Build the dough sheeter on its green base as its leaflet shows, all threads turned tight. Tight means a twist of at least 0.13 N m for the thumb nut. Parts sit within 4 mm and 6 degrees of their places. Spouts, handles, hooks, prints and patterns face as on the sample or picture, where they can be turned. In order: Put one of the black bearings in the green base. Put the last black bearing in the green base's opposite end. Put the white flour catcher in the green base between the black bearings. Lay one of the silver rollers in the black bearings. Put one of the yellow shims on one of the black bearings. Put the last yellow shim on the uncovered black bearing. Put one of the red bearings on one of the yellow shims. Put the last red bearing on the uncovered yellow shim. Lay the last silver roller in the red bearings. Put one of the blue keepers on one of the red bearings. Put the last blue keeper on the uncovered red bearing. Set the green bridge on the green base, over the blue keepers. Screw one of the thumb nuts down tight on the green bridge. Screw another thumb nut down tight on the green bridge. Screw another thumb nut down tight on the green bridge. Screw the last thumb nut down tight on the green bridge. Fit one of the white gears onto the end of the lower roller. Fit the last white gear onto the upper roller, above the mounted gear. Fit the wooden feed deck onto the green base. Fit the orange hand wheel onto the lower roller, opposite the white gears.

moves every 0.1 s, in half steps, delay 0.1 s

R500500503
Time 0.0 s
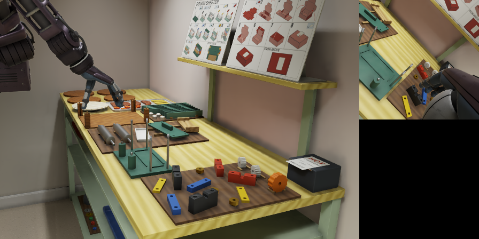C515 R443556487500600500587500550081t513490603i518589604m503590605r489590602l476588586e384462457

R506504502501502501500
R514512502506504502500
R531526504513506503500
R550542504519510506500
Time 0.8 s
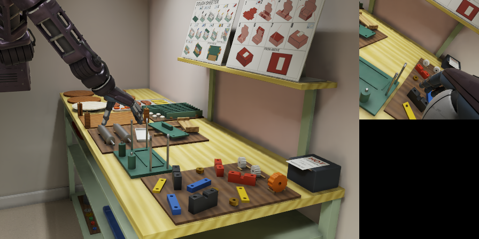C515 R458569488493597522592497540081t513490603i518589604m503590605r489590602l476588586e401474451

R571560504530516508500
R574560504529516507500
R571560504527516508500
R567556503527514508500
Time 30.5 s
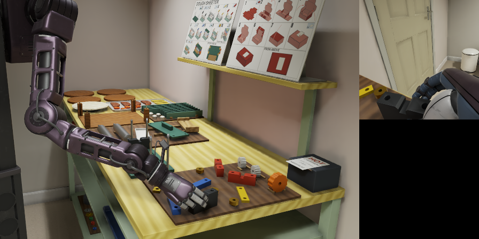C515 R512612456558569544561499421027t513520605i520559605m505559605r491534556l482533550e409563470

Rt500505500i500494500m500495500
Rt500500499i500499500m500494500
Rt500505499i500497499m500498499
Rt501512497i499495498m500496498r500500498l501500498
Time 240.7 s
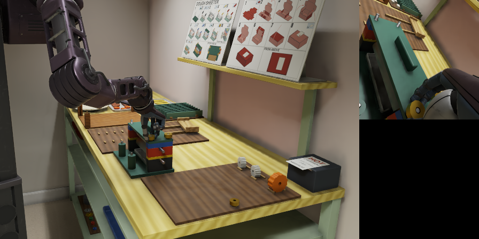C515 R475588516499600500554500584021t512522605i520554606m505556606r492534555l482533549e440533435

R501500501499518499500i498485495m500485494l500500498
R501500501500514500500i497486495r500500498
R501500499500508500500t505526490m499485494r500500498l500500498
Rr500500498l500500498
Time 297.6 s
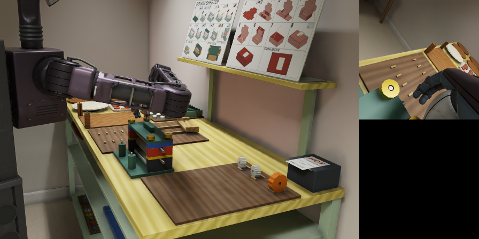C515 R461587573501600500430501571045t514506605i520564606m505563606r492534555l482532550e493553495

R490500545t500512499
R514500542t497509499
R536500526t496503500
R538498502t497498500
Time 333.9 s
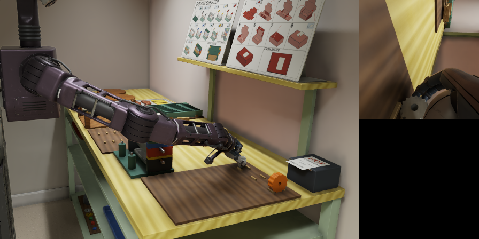C515 R554613531573567511486500599031t513517604i521560605m506561605r492534552l483533547e471565473

R479436481507512495500i498488497r500500498l500500498
R474438475509516492500e493442432
R471450472511516494500t502523494r500500498l500500498e488444438
R467458474511516496500e481468443
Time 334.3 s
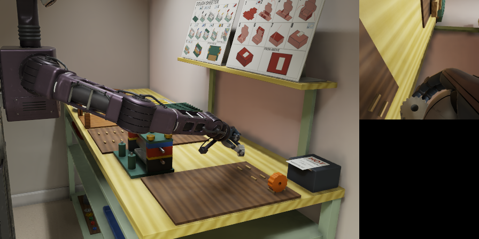C515 R551601527577563507494496600031t513517604i520560605m505560605r492533550l482533545e470556462

R460456473514518496500e466510438
R458444466517524493500r500501498l500501499e452538434
R457434454516528490500
R457430452515530489500
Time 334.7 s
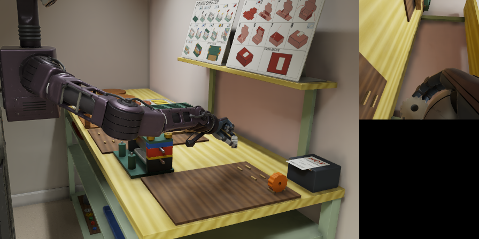C515 R543591520580560502509485599031t513517604i520560605m505560605r492534548l482534544e464556449

R456428453518530489500
R456430456518530489500r499501499l500501499
R456432456518528489500
R459436459516528490500
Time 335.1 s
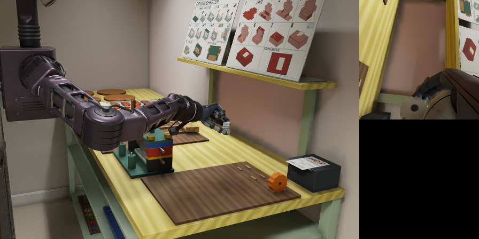C515 R534576509583554491528472592031t513517604i520560605m505560605r492535547l482535543e454558438

R465446467514524493500
R476464479510516495500
R487480488505508497500
hold
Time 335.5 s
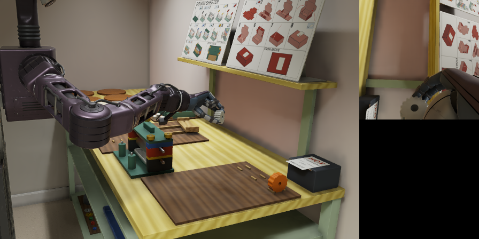C515 R528566502584552484539462584031t513517604i520560605m505560605r491535547l482535542e449555432

hold
hold
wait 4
R497500503 B500502500
B500508500
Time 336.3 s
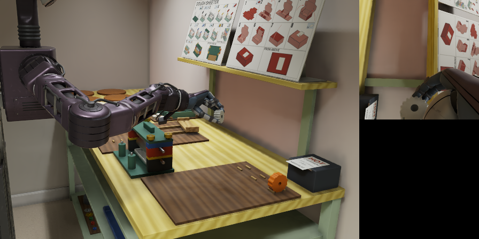C515 R527566502584552484540462584031t513517604i520560605m505560605r491535547l482535542e448554431

B500517500
B500526500
Rt501523494r500501500 B500535500
R498498506 B500542500
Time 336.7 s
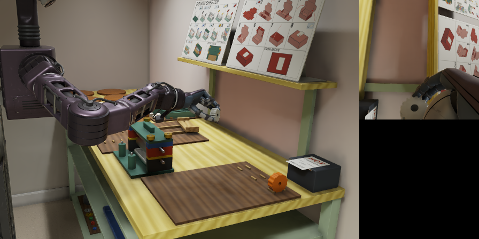C515 R524566509584552484540462584031t513517604i520560605m505560605r491535547l482535542e446555438

B501550500
B501556501
B500561501
B500564500
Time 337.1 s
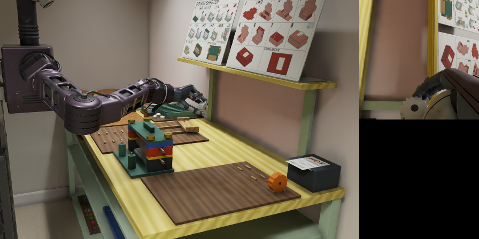C515 R515566530584552484539462584031t513517604i520560605m505560605r491536547l482535542e438555457

B501567500
B501571500
B500571501
B500571500
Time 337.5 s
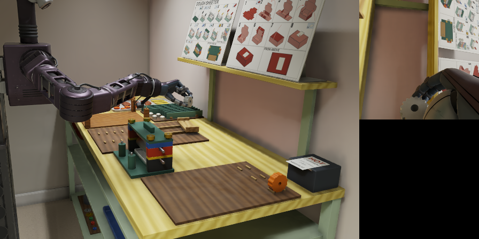C515 R503566557584552484539462584031t513517604i520560605m505560605r491536547l482535542e426555483

B501569500
B501568500
B500563501
B500559501
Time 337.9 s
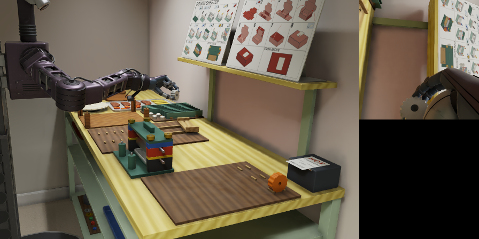C515 R491566584584552484539462584031t513517604i520560605m505560605r491536547l482535542e414555510

B501553500
B501547500
B500539500
B500531500
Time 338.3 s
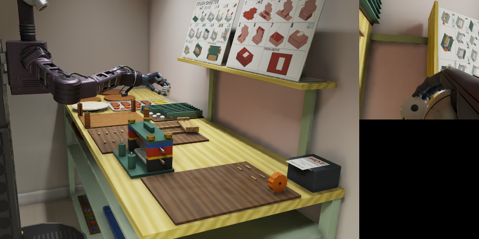C515 R483566605584551484539462584031t513517604i520560605m505560605r491536547l482535542e404554531

B500522500
B500514500
hold
hold
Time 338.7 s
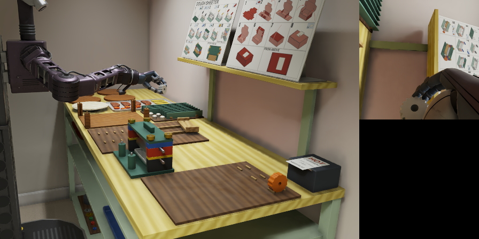C515 R479566612584551484539462584031t513517604i520560605m505560605r491536547l482535542e400554541

hold
hold
hold
hold
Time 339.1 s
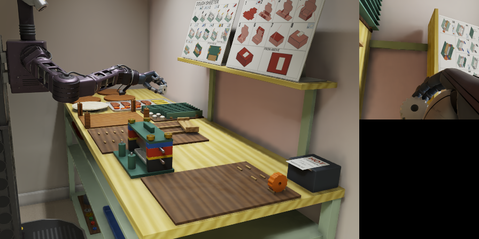C515 R479566612584552484539462584031t513517604i520560605m505560605r491536547l482535542e400555541

hold
hold
R491506495503504497500
R482516484505510497500
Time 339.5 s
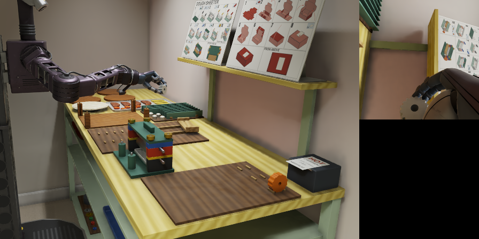C515 R479566612584551484539462584031t513517604i520560605m505560605r491536547l482535542e400555541

R470532471511520494500
R459542459515528492500
R455546455518530489500
R453548453518532489500
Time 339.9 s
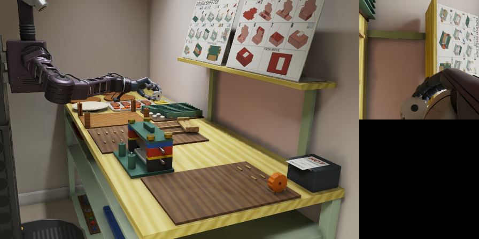C515 R472573604583549475550453573031t513517604i520560605m505560605r491536547l482535542e396555538

R454550452519532490500
R453550451519532490500
R453550451518532489500
R455550455518532489500e466552499
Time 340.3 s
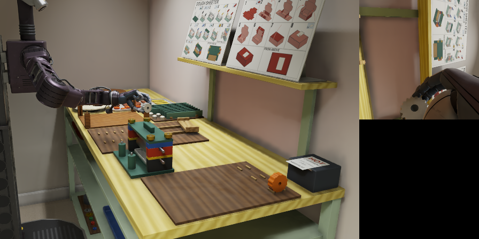C515 R463583593580547464559439553031t512517604i520560605m505560605r491536547l482535542e390558535

R458556457518530492500t500523494i499489498e441584504
R462560458515528492500e425594509
R471550469510520495500e434576514
R484538485504512498500e453554514
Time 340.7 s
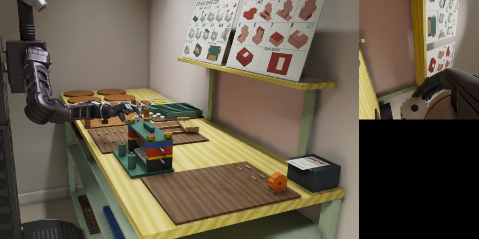C515 R454595584575547454564430532031t511517604i520560606m505561605r491536547l482535542e380572536

R494522498e475530510
hold
hold
hold
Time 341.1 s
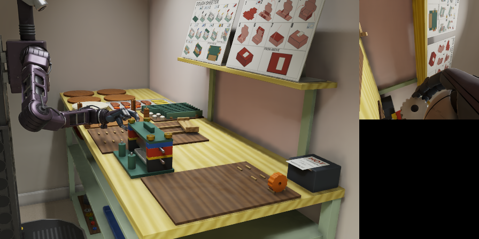C515 R453599582574548452565430529031t511517604i520559606m505561605r491536547l482535542e373580538

Rt503523494
hold
R501500501
hold
hold
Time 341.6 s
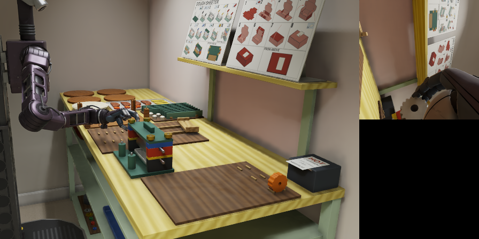C515 R453599582574548452565430529031t512516604i520560606m505560605r491536547l482535542e373580538

R500498503
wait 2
R501500501499502499500
R504500498e492510503
R505500494499502499500e487510502
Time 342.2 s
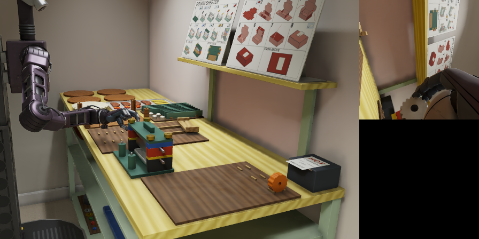C515 R453599582573547451565429529031t512516604i520560606m505560605r491536547l482535542e373580538

R505500491e490504499
R505500491e491502498
R505498491e490502499
R504498493e489502498
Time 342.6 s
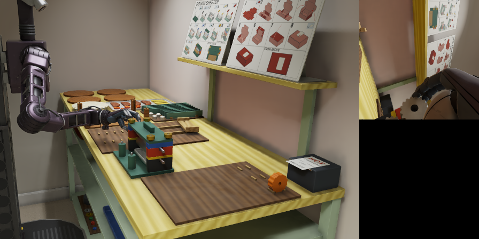C515 R455599580573547451565429529031t512516604i520560606m505560605r491536547l482535542e371582539

R504498493e487502499
R504500490e489504501
R504500490e489504501
R504500490e489506501
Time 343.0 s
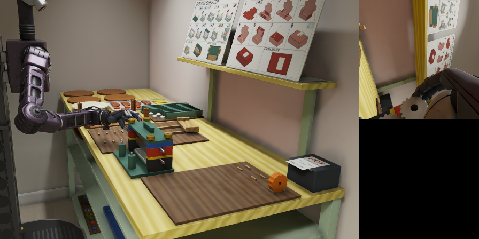C515 R456599578573547451564429529031t513516605i520560606m505560605r491536547l482535542e369582539

R505500491e489506501
R506500490e492504501
R505500488
R504500490
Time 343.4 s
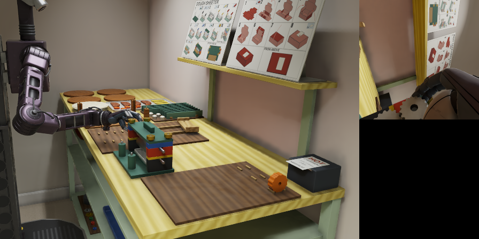C515 R456599576573547451564429529031t513516605i520560606m505560605r491536547l482535542e367584539

R505500491
R504500493
hold
hold
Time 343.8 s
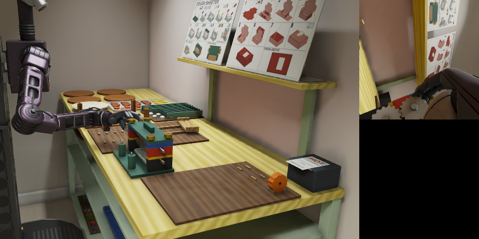C515 R457599575573547451564429529031t513516605i520560606m505560605r491536547l482535542e366583538

hold
R500500503
R499500504
R499500507
R498500509
hold
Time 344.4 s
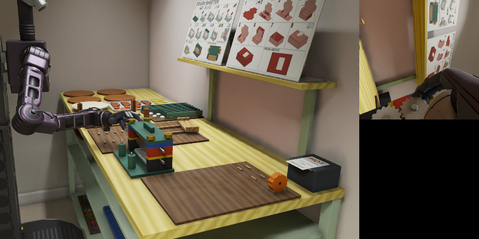C515 R457599575573547450565429529031t512516604i520560606m505560605r491536547l482535542e366583538

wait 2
Rt502518496i499491498m500492498
Rt500506499i500497499m500497499
Rt500499500i500501500m500501500
Rt500497500i500503500m500503500
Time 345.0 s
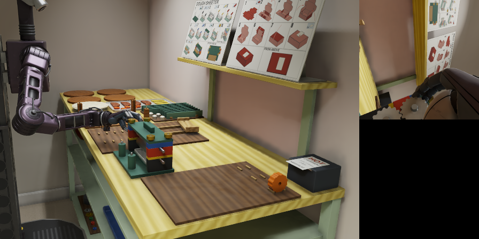C515 R457599575573547450564429529032t512516605i520560606m505561605r491536547l482535542e366583539

Rt500495500i500505500m500505500
Rt501493500i500509500m500508500r500499504l500499503
Rt501496500i500506500m500505500r500499503
Rr500498506l501498505
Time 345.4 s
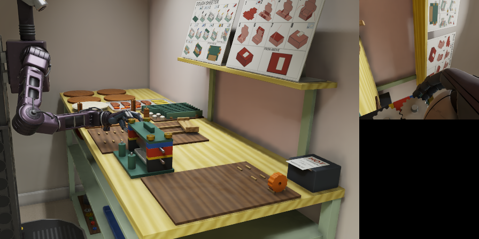C515 R457599576573547451564429529042t512511605i520566606m505566605r491536548l482535543e366584539

R499498504t500501500r500500503l500499502
R493496517r500500503e491518513
R485494532r500500502l500500501e483536525
R483492541r500499503e486538528
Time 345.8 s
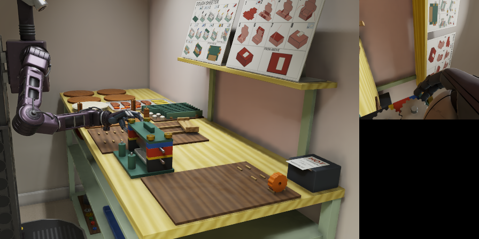C515 R456599577573547451565429529046t513510605i520569606m505569605r492534553l482533547e366585540

R485492538r500500502e489534528
R490496523r500500501l500500501
Rl500500501
Rl500500501
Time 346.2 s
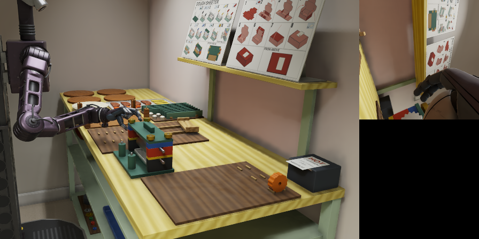C515 R453597583573547450565429529046t513510605i520569606m505569605r492534555l482533548e363592545

Rl501500501
R502500504t500494500i499506500m500506500
R508498512503500503500t500482500i499517500m500518500
R520498523505498507500t500481499i500518499m500519500l500500501
R538498544510494516500
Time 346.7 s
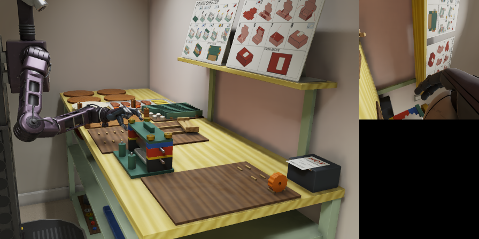C515 R454597584573547451565429528060t512503605i520576606m505576606r492534555l482533549e364593546

R555498562514492523500
R567496572519492527500
R570496578520492528500e590506561
R570496581522490530500
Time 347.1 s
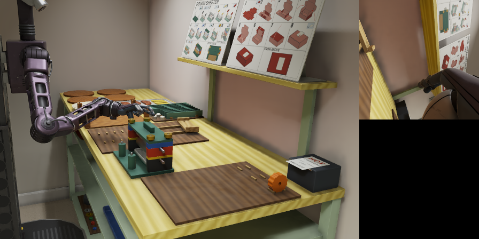C515 R464597596567562459574437525081t512490604i520588605m505589605r492534555l482533550e377596555

R573496580520490531500
R573496580520490531500
R573496580520490528500
R572498579520490528500
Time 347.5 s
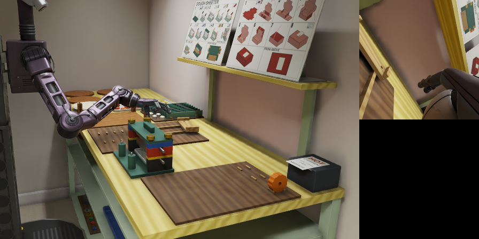C515 R479598613553580473585452522081t512490603i520588605m505589605r492534555l482533550e395595570

R570502578522490530500
R570510578522492530500
R570516578520492528500
R567520572519492527500
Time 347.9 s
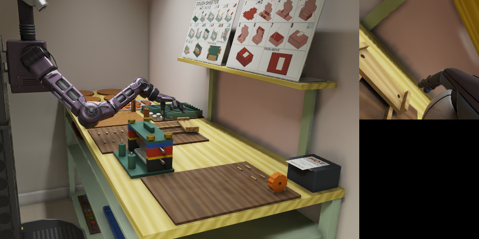C515 R494599630535593489592468522081t512490603i520588605m505589605r492534555l482533550e409589588

R559520566517492523500
R543516548514494518500
R526510531509498511500
R509504514504500504500
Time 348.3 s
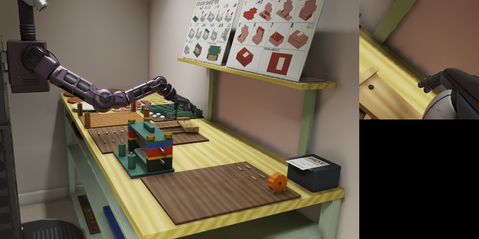C515 R506603644518598502595482524081t512490603i520588605m505589605r492534555l482533550e419577604

hold
R497500500
hold
R497502500
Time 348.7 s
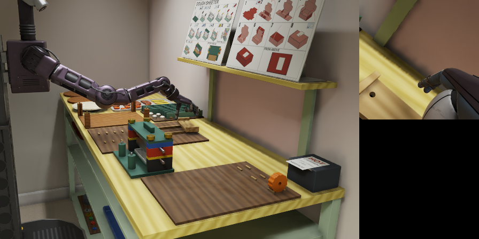C515 R508604645516599504596483524081t512490603i520588605m505589605r492534555l482533550e420575606

R497514500
R497528500
R497540500
R496546499501498501500
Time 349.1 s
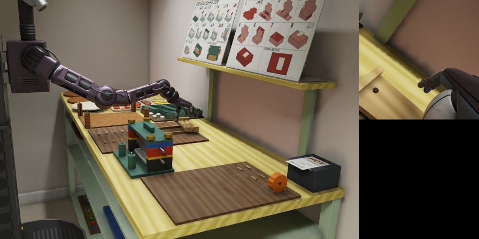C515 R508608645516599504596483524081t512490603i520588605m505589605r492534555l482533550e419576607

R497540500
R497532500500500500500
R497518500
hold
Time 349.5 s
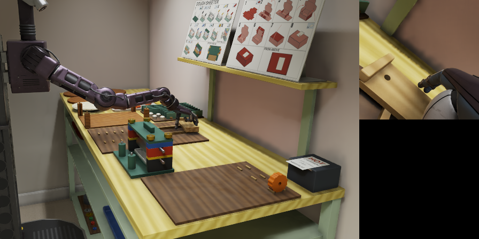C515 R508616645516599504596484524081t512490603i520588605m505589605r492534555l482533550e418578607

hold
Rt500508501i500495501m500495500
hold
Rt500508501i500495500m500495500
Rt500507501i500496500m500495500
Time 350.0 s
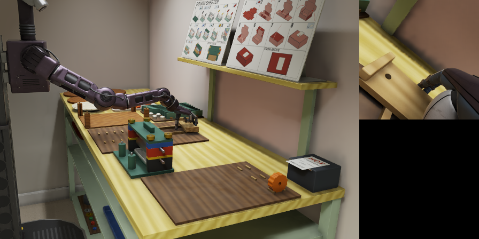C515 R507616645516599504596484524078t512493604i520584606m505585605r492534555l482533550e418578608

Rt500507501i500496500m500495500
Ri500496500m500495500
Rt500506500i500496500m501495500
Ri500496500m501495500
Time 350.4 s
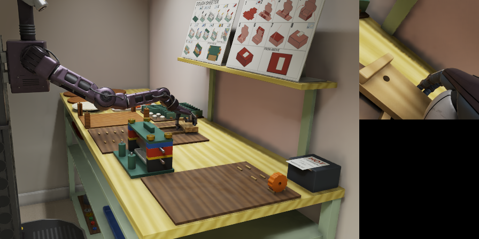C515 R507616645515599504596484524069t512498604i520579606m505579605r492534555l482533550e418578608

Rt501505500i500496500m500495500
Rt501506500i500496500m500495500
Rt501507500i500496500m500495500
Rt500502500i500496500m500499500
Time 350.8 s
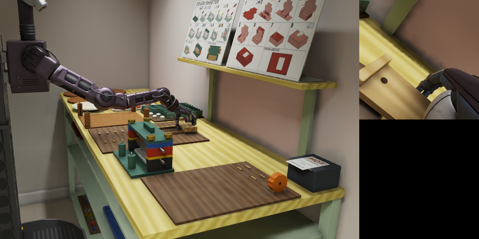C515 R507616645516599504596484524060t512502604i520574606m505574605r492534555l482533550e418578608

Rt500505501i500499500m500498500
Rt500513500i499496500m500495499r500500498l500500498
Rt501521499i499492500m500491499
Rt501523499i499491500m500490499r500500497l501500498
R499498501t501522498i500490499m500489498l501500498
R499484501i500489499m499488498r500500498
